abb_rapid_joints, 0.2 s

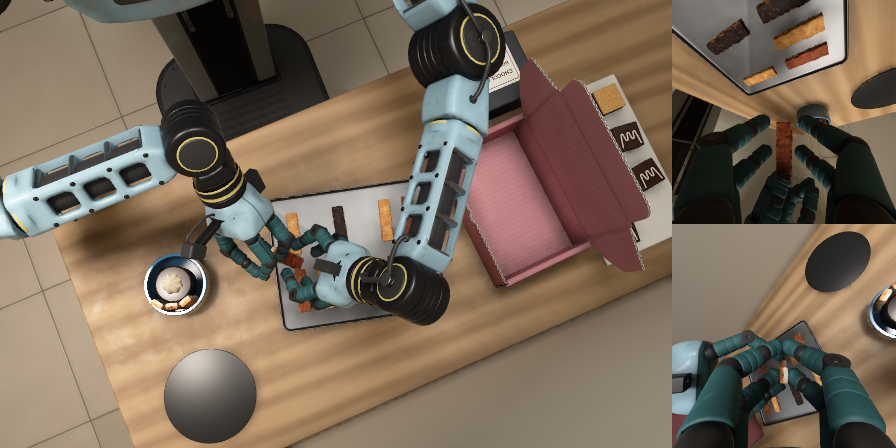R joints 84 33 -90 125 -136 86 50, 479 -43 188, 63 8 -77, -55 -66 -52, 0, tips 19 -8 130, 19 5 130, -19 11 132, -19 -11 131. L joints 69 14 -63 58 -80 96 3, 498 2 147, -40 -48 -78, 77 -63 -1, 28, tips 19 22 131, 19 -22 131, -19 -21 130, -19 20 130. Torso joints 749. Base. Camera 572 14 1060, -12 6 -99, 36 93 1
T_ROB_R: MoveAbsJ [84.1,33.5,-90.0,124.6,-135.6,86.5,49.7], vmax, fine, tool0;
T_ROB_R: g_MoveTo 0.0;
T_ROB_R: Set_thumb [18.6,-7.8,130.3];
T_ROB_R: Set_index [18.6,5.3,130.4];
T_ROB_R: Set_middle [-18.6,10.8,131.6];
T_ROB_R: Set_ring [-18.6,-11.4,131.4];
T_ROB_L: MoveAbsJ [68.7,13.6,-62.9,58.2,-80.1,96.0,3.0], vmax, fine, tool0;
T_ROB_L: g_MoveTo 28.3;
T_ROB_L: Set_thumb [18.6,22.3,130.9];
T_ROB_L: Set_index [18.6,-22.2,131.3];
T_ROB_L: Set_middle [-18.6,-21.2,130.4];
T_ROB_L: Set_ring [-18.6,20.1,130.3];
Set_torso [749.0];
Set_base [0.0,0.0,0.0];

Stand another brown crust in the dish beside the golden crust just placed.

T_ROB_R: MoveAbsJ [85.8,34.9,-89.4,126.3,-133.3,87.2,49.5], vmax, fine, tool0;
T_ROB_R: Set_thumb [18.6,-5.9,129.5];
T_ROB_R: Set_index [18.6,1.8,128.9];
T_ROB_R: Set_middle [-18.6,3.8,129.2];
T_ROB_R: Set_ring [-18.6,-4.8,129.0];
T_ROB_L: MoveAbsJ [69.3,13.9,-62.9,56.2,-80.2,96.7,0.6], vmax, fine, tool0;
T_ROB_L: g_MoveTo 29.6;
T_ROB_L: Set_index [18.6,-22.7,131.2];
T_ROB_L: Set_middle [-18.6,-22.7,130.4];
T_ROB_L: Set_ring [-18.6,23.1,131.3];
Set_torso [750.8];
Set_base [-0.1,0.1,0.0];
